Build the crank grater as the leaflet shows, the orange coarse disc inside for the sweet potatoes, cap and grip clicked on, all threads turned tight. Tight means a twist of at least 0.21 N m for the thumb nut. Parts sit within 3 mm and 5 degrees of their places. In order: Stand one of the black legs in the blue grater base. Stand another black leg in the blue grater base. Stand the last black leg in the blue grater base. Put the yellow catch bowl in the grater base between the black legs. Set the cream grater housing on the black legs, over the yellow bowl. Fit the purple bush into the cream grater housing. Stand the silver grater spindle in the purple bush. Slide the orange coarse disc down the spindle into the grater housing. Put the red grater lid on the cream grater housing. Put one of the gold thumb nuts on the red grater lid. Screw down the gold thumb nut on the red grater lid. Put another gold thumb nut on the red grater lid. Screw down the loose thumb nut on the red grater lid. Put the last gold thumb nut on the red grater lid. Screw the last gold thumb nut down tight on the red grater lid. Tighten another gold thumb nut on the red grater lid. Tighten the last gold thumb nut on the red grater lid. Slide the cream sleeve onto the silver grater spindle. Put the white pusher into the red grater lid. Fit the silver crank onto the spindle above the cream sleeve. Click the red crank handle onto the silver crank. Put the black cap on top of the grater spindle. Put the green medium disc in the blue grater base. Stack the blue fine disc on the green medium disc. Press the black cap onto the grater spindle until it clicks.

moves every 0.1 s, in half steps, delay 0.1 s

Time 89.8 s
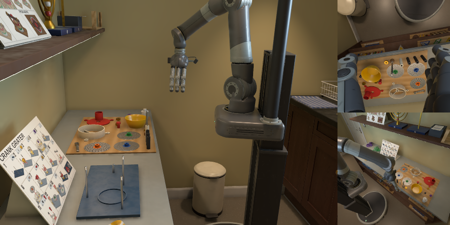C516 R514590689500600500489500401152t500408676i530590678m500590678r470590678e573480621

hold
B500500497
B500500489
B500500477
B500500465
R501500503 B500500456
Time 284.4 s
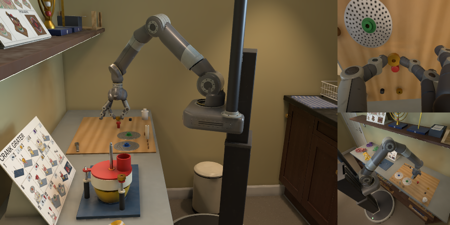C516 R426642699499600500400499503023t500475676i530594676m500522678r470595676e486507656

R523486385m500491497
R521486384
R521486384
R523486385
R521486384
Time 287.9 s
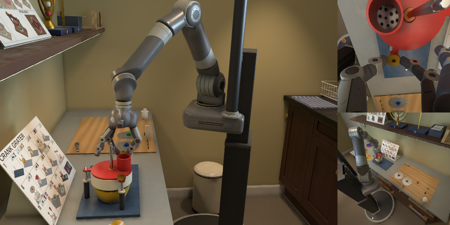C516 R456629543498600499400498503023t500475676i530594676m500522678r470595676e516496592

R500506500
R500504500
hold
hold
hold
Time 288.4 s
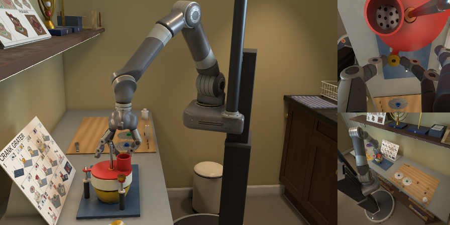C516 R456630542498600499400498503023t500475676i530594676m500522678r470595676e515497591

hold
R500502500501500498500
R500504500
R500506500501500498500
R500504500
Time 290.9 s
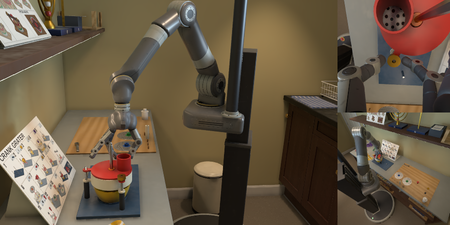C516 R456632542502599490405499470033t500471676i530620661m500527678r470618663e510496597

R500500500497410509500
R500500500498446506500t500503499i500501499m500496499
R499500502500490500500t500509497i500497503m500485495r500499500
R500500500502544494500t500516494i500494505m500476491r500495504
R502500501502588490500t500516494i500492506m500475490r500492506
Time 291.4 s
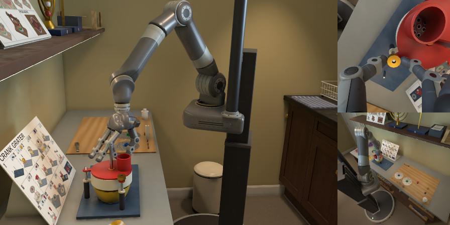C516 R456632542502599489417496444024t500475675i530621660m500523677r470618663e508496599

R502498501502604490500i500492506m500477491r500494505
R502498501502606490500t500515495i500492506m500478492r500496503
R502498501502606488500t500514495i500492505m500479492r500498501
R502498501502606488500i500492505m500480493e526504471
R500498500502606488500t500514495i500492505m500481493r500498501
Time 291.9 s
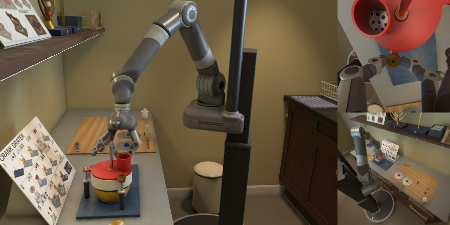C516 R456632542502599489409506542024t500475676i530609668m500522677r470608670e514497592

R502498501502606488500t500513495i500493504m500482494r500495503
R502498501500604487500i500493504r500494503
R500498500500606487500i500493504m500483495r500495503
R500498500502606488500i500494503r500496502
R500498500502606490500i500494503m500484495r500496502
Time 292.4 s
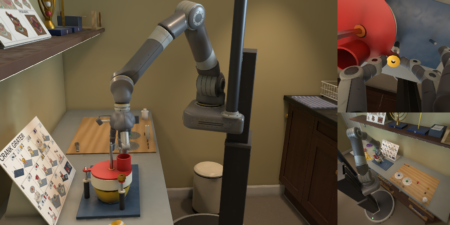C516 R456632542502599490490510599024t500475676i530598674m500522677r470602673e520498585

R500498500500606489500t500513496
R500498500500598489500m500485495r500497501e524512468
R499498502500558494500t500512496r500497501
R499498502501518498500r500497501
R499498502t500511496m500486495r500497501
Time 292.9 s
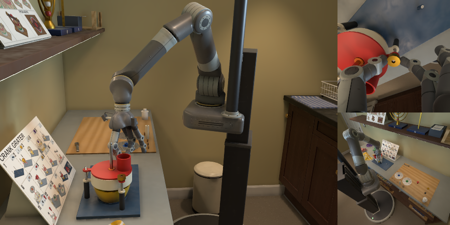C516 R456632542502599489555508583024t500475676i530595676m500522677r470597675e525500579

Rt500510496m500487496
Rt500507497m500491497
Rt500503499m500497499r500501500
R499500502499492502500t500499500m500501500
R500500500498454506500t500498500m500502500
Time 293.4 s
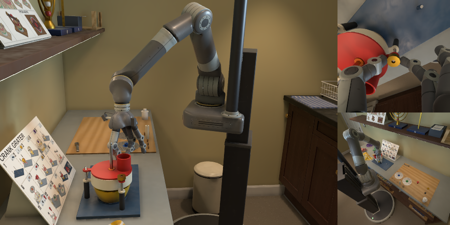C516 R456632542502599489553508584026t500474676i530595676m500523677r470596676e525500579

R500500500497414509500t500497500m500503500
R499500502498396510500
R502500501498394512500t500498500i500504498m500501500r500504498
R503500499498394512500i500515492m500501500r500516491
R502500501498396510500t500499500i500520489m500501501r500517490
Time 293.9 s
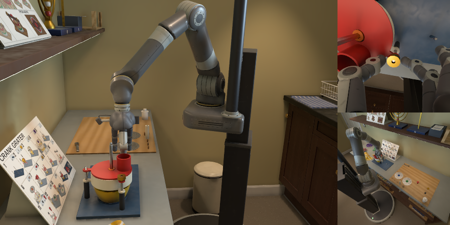C516 R456632542501599489462510592032t500471676i530600674m500526677r470602673e519497587

R500498500498396510500i500519488m500502501r500516489
R498498499498394512500i500514490r500514489
R499500502498396512500i500510492r500511492
R501500503498396510500r500507494
R500500500498394510500i500504497
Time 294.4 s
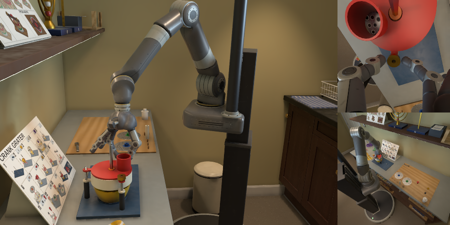C516 R456632543502599489401503514034t500470676i530622659m500528678r470623658e512496595

R500500500498396510500t500504500m500495500r500502499
R500500500498396512500t500505499i500500499m500493498r500501500
R500498500498402510500t500516495i500496503m500477492r500496504e485500518
R501498503498440506500t500503499i500500499m500495499r500499501
R502500501500488500500t500508497i500497503m500486495r500497502
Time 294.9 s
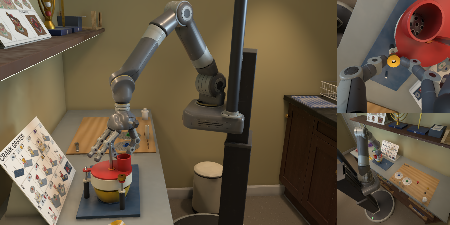C516 R456632542502599489426494433023t500476675i530622659m500522677r470621660e507496600

R502500501500544494500t500514495i500494505m500476490r500496503
R502500501502588490500t500513495i500492506m500477490r500493506
R502498501502604488500t500513496i500492506m500478492r500494504
R502498501502606488500i500492505m500479492r500496503
R502500501502608488500t500512496i500492505r500495503
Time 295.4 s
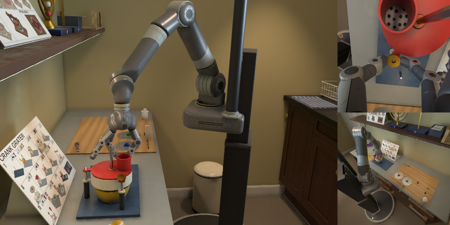C516 R456632542502599489400502501022t500476675i530613666m500521677r470611668e511496596

R502500501502608490500i500492505m500480493r500494504
R502498501502606488500t500512496i500492505m500482494r500496503
R502498501502606488500t500511496i500493504m500483494r500496503e526506469
R502500501502606488500i500492504m500483495r500498501
R503498499502606488500t500511496i500493504m500485495r500501499
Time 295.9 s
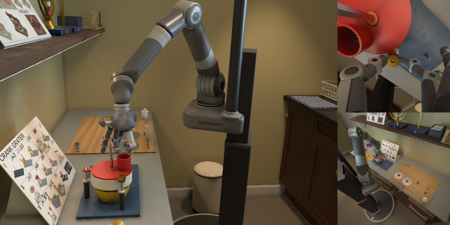C516 R456632543502599490451510587023t500475676i530601673m500521676r470605672e518497588

R501498498500606489500i500494503
R500500500500604489500m500486496
R500498500502604488500t500510496
R500498500502598490500m500487496
R498498499499560496500
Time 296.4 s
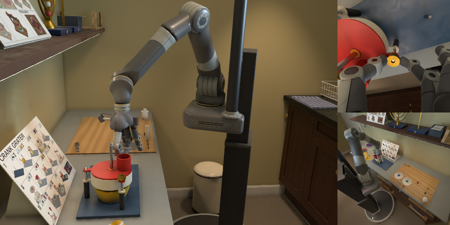C516 R456632542502599490548508588023t500475675i530595676m500521677r470602674e524500580

R500498500499520497500
hold
hold
hold
hold
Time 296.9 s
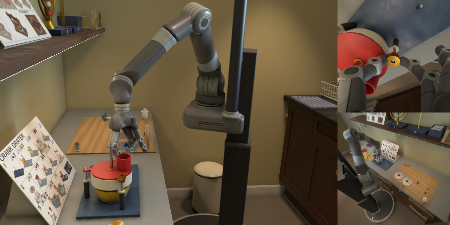C516 R456632542502599489555508583023t500475675i530595676m500521677r470602674e525500579

R500500500499498502500t500505498m500493498r500503498
R500500500499490502500t500499500m500499500r500501500
R500500500498454506500t500498500m500501500
R498500499498414510500t500497500m500503500
R497500501498398512500r500500501
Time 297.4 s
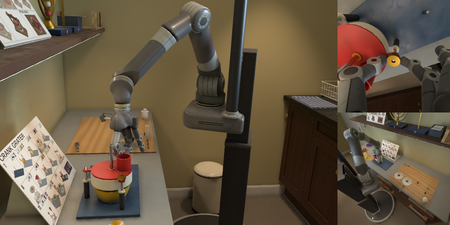C516 R456632542502599489522510597028t500473676i530595676m500524677r470603674e522499582

R499500502498396512500t500498500i500502499m500501500r500500501
R502500501498394512500i500505498m500501500r500503498
R502500501498394510500i500512494r500509494
R499498502498396510500t500499500i500516491m500502500r500510494
R500500500498396510500i500515491r500511492e482496521
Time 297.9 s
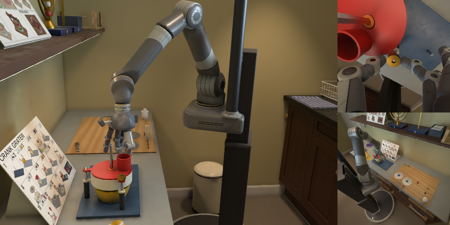C516 R456632542501599489428508569032t500471676i530606670m500526677r470609669e516497591

R500500500498394510500i500513491m500502501r500510493
R500500500498394512500i500511492r500506496
R499500502498396512500i500508493r500505496
R501500503498396510500t500504500i500506495m500496500r500508493
R502498501498396510500m500495500
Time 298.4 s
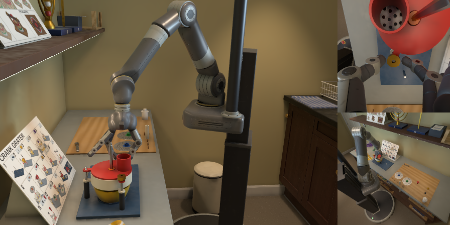C516 R456632543502599489404499474033t500471676i530621660m500527678r470619662e510496597

R500498500498404510500t500505500
R500500500498440506500t500507498i500500499m500489497r500502498
R500500500500488500500t500513496i500495504m500479492r500497502
R500500500502544494500t500514495i500491507m500477491r500493506
R502500501502586490500i500493506r500492506
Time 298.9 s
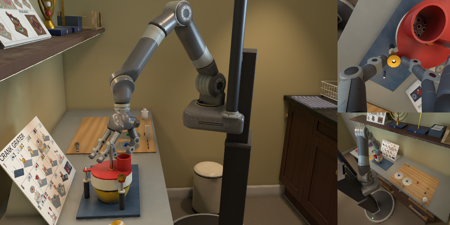C516 R456632542502599490417496445024t500475675i530615665m500523678r470616664e508496599

R502500501502604490500t500512496i500495503m500481493r500494504
R502500501502608490500t500511496i500498502r500495503e527500472
R502498501502606488500i500496502m500483494r500493504
R502498501502604488500i500493504r500492505
R500500500502606488500i500493504r500492505
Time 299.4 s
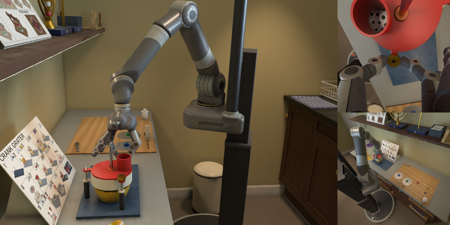C516 R456632543502599489409506542024t500475676i530607671m500522677r470606671e514497593

R502500501500606487500i500493504r500493504
R502498501500606487500
R500498500502606488500t500514495i500495502m500482494
R501498498502604488500
R501498498500604489500t500515495i500497501r500498500e527508467
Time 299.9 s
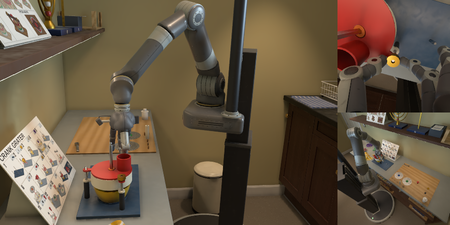C516 R456632543502599490490510599024t500474676i530598675m500522677r470599675e520498585

R500498500500606489500i500497501
R500498500502598490500r500498501
R498498499500560494500r500497501
R500498500
Rt500513496m500483495
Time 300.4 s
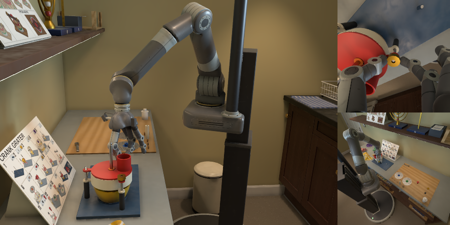C516 R456632542502599489555508583024t500474676i530595676m500522677r470595676e525500579

hold
R500498500500500500500t500512496m500485496
Rt500511496m500486496
Rt500510496m500487496
Rt500507498m500491498
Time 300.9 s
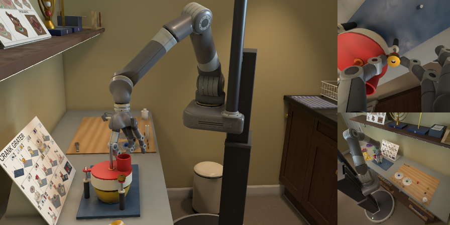C516 R456632542502599490555507583025t500474676i530595676m500522677r470594676e525501579

R500500500t500503499m500497499
R500500500499492502500t500499500m500501500
R499500502498454506500t500498500m500502500
R499500502497414509500t500497500m500503500
R499500502498396512500t500497500
